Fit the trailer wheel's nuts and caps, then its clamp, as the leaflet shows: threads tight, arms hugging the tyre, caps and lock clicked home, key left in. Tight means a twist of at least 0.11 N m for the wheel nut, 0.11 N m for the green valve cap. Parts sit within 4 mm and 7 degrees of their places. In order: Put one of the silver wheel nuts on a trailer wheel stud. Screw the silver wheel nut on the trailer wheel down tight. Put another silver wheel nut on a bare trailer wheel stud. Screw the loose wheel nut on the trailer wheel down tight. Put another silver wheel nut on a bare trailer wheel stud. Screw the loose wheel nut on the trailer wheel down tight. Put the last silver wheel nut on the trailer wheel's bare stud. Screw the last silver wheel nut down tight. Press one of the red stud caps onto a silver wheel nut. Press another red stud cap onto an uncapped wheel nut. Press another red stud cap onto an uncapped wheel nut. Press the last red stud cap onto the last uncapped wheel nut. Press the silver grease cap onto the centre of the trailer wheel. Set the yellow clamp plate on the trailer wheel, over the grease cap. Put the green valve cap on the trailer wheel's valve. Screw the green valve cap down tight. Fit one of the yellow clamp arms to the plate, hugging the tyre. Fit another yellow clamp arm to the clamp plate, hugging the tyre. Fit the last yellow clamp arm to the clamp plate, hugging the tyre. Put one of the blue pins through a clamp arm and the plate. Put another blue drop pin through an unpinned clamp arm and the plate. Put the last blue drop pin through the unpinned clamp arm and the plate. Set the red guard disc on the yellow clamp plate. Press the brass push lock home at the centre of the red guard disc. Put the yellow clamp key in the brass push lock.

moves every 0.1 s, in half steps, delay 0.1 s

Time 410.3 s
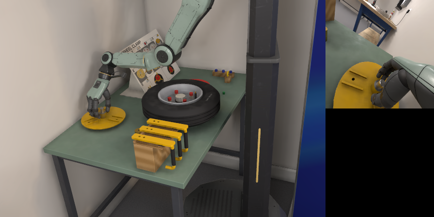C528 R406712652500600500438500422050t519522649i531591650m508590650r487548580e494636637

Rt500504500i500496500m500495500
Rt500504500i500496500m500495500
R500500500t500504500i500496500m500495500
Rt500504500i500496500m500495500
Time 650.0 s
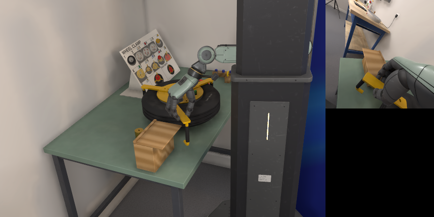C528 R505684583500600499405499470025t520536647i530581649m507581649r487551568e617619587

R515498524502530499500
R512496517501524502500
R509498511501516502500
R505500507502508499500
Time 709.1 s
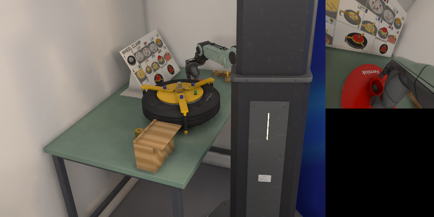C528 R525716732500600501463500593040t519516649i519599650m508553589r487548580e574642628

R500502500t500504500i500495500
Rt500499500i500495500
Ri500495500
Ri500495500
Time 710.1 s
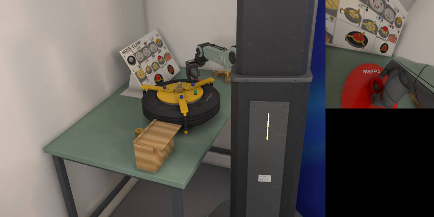C528 R525717732500600501463499593030t520521649i520589650m508552586r487548576e574642628

R500496500m500500496r500500497
R500488500m500500496r500501497
R500480500
R501470502m500500497r500501497
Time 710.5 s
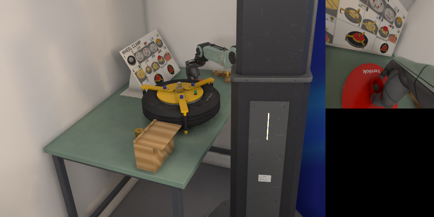C528 R525717732500600500463500593030t520522649i520588650m508553581r487549572e574642628

R500464500m500501497r500501497
R500454500
R499446498500496500500m500501498r500501498
R498436496500490500500
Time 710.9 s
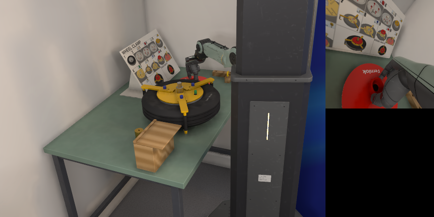C528 R525709732500600501463499593030t520522649i520588650m508554577r487550568e575643626

R497424488499486498500
R493408479498484501500
R491404465498482501500
R489406453500482500500
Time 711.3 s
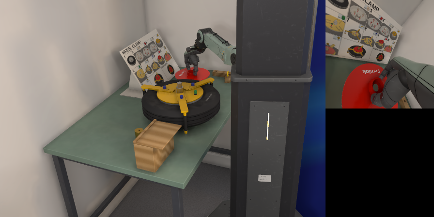C528 R524695729500600501455499589030t520522649i520588650m508554576r487551567e576644625

R486414441497482499500
R483422434497480499500
R480434424498480501500
R479444415498480501500
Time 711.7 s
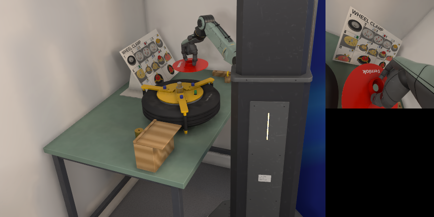C528 R520675715500600501441499581030t520522649i520588650m508554576r487551567e577646618

R478456407497480499500
R474466404497480499500
R475478402497482499500
R475490402498482501500
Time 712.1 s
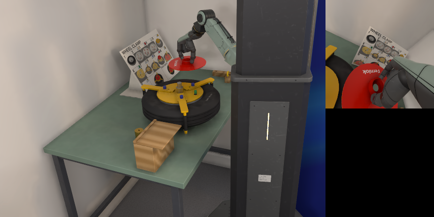C528 R516668698500600501431499573030t520522649i520588650m508554576r487551567e579648611

R475494400498480501500
R477496399498480501500
R477496399498480501500
R475496400497480499500
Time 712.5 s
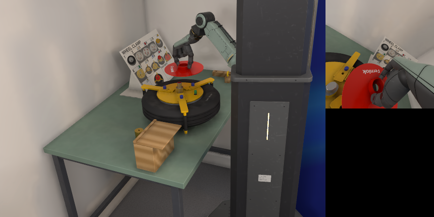C528 R511667676500600501422499562030t520522649i520588650m508554576r487551567e583650600

R477496405497482499500
R478498414498484501500
R484502431498486501500
R489508453498490501500
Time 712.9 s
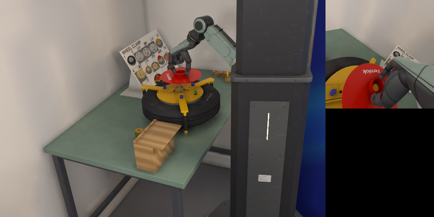C528 R505667654501600501413500550030t520522649i520588650m508554576r487551567e590651590

R493508473
R498502490498498501500
R499496498
hold
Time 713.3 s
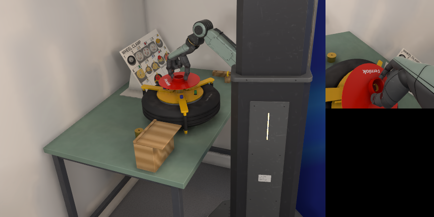C528 R504669649500600501412500547030t520522649i520588650m508554576r487551567e592651589

hold
R501496497
R501500497t501526495i504474494r500501500
R501502497
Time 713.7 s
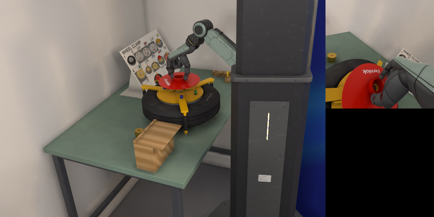C528 R504669649500600500412500547030t520522649i520588650m508554576r487551567e592651589

R501502497
R501500497
R500500500
R500500500
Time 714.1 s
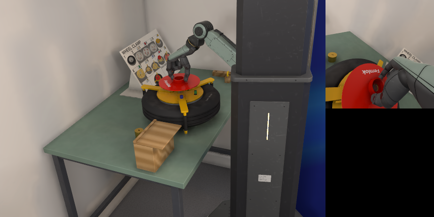C528 R504671648500600500412500547030t519521649i521588650m508554576r487552567e593651588

R502500499
R502500499
R500500500
R500502500
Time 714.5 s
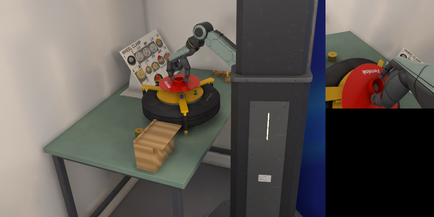C528 R504672648500600500412500547030t519521649i521588650m508554576r487552567e593651588

R502504499
R502506499
R500506500
R500506500
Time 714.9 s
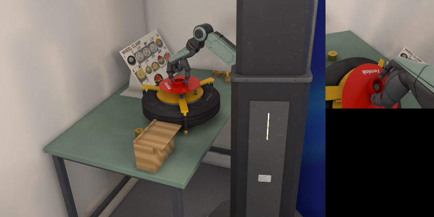C528 R504674648500600500412500547030t519521649i521588650m508554576r487552567e594651587

R499504498
R501506497t503526494
R502506499
R502504499
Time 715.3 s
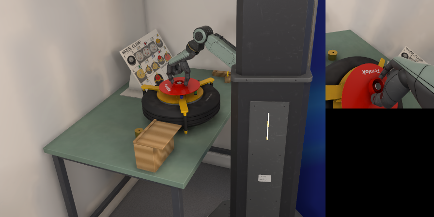C528 R504676648500600500412500547030t519521649i521588650m508554576r487552567e595651587

R500500500
hold
hold
R500502500t502519496i501482496
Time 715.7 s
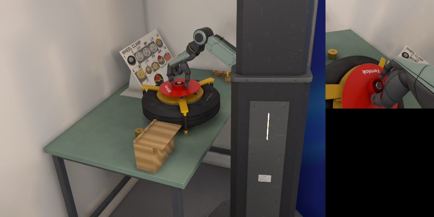C528 R504678648500600500412500547030t519521649i521588650m508554576r487552567e595651587

Rt500505499i500495499
R502500499t500499500i500501500
hold
Ri501500500
Rt500499500i501500500
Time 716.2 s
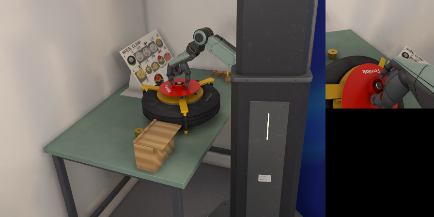C528 R504678648500600500412500547034t519519649i520590650m508554576r487552567e595650586

Rt500497500i500503500
Rt500494500i500507500m500499505r500498504
Rt500493500i499510500m500498508r500497507
Rt500496500i499506500m500498509r500497508
Rm500500507r500499507
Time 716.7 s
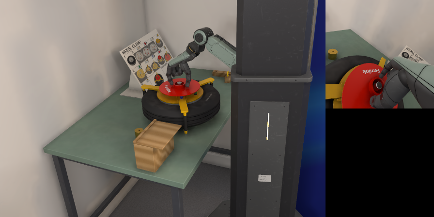C528 R504678648500600500412500547043t519513649i520600650m508552582r487549573e595651586

Rm500501505r500500505
Rm500501503
R500498500m500500502
R500496500r500500501
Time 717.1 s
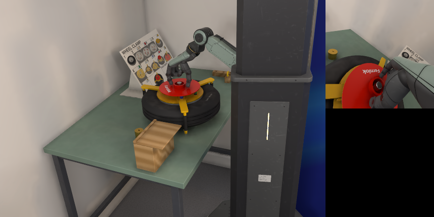C528 R504678648500600500412500547045t519512649i520600650m508553588r487548579e595651586

R500490500
R500484500
R500474500
R494470496t500502500i500498500
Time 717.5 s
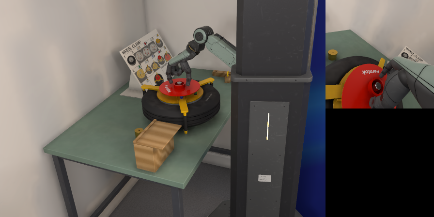C528 R504676648500600500412500547045t519512649i520600650m508552589r487548580e595651587

R475482478500496500500t500505500i500496500
R455494456500492500500t500505500i500496500
R439500439500490500500t500505500i500495500
R428500428500488500500t500501500i500499500
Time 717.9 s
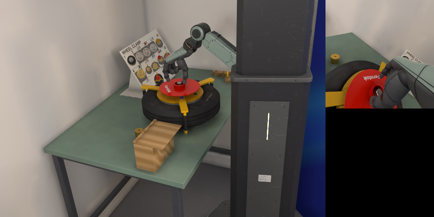C528 R497672642500600501410500544038t519517649i520596650m508552589r487548580e591651590

R425500426498486501500t501508499i501492499m500500499r500500498
R424502424498486501500t500501500i500498500m500500501r499500500
R424506424498486501500t500504500i500495500m500501500r499500500
R425514426498486501500t499498500i499502500m500500501r500500501
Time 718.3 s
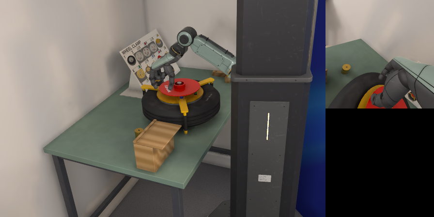C528 R483672627501600501407500536030t520522648i520591650m508552589r486548579e585651592

R429530430498488501500t500498500
R434546432499488503500t500498500
R442564440499486503500
R451576451499486503500
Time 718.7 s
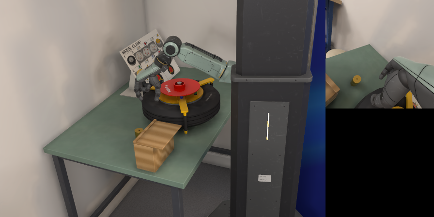C528 R466680609501600501403501525033t519520649i519592650m508552590r486548580e575650593

R463582464497488503500
R476582475499490503500
R488570488499492503500
R496552495499494503500
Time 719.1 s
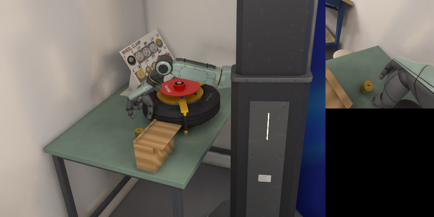C528 R458696602501600501402501517033t519520649i519593650m508552590r486548580e573649592

R500528500
hold
hold
R501500502500498500500
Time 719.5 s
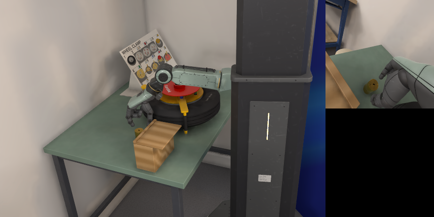C528 R458703602500600500401500515033t519520649i519593650m508552590r486548580e574649592

hold
hold
R494508496500504500500
R491516493500508500500
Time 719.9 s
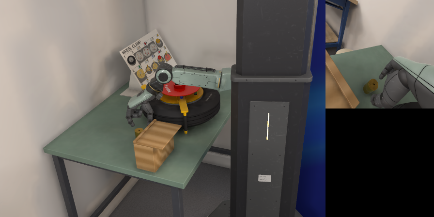C528 R458703602500600500401500514033t519520649i519593650m508552590r486548580e574649592

R488518492500508500500
R488518492500506500500
R493522494500504500500
R499526498t500502500i500499500
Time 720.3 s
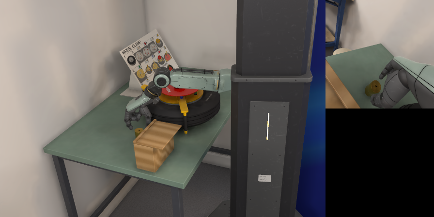C528 R455706600500600500402500519033t519520649i519593650m508552590r486548580e571649592

R502522499t500505500i500495500
R502514499t500505500
R500506500t500504500i500496500
Rt500504500i500496500
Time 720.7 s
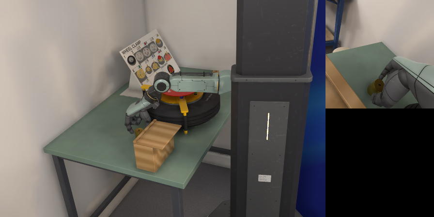C528 R455711600500600500402500520028t519524649i520589650m508552590r486548580e571649592

Ri500496500
Rt500504500i500496500
Rt500499500i500496500
Ri500496500
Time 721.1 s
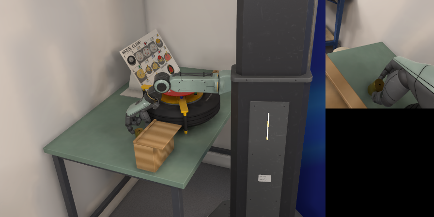C528 R455711600500600500402500520022t520527649i520585650m508552590r486548580e571649592

Rt500501500i499500500
Rt501509499i501493499m500500498r500500499
Rt501517497i502486497m500499496r500500496
Rt502521495i503481495
R500498500i503481495m500500496r500500496
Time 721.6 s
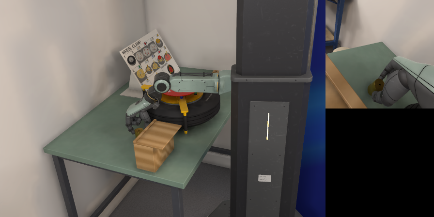C528 R455711600500600500402500520019t520529649i520582650m508552587r486548577e571649592

R500494500t501521495i503480495m500500496r500500497
R500486500m500500496r500500497
R500474500m500500496r500501497
R500464500
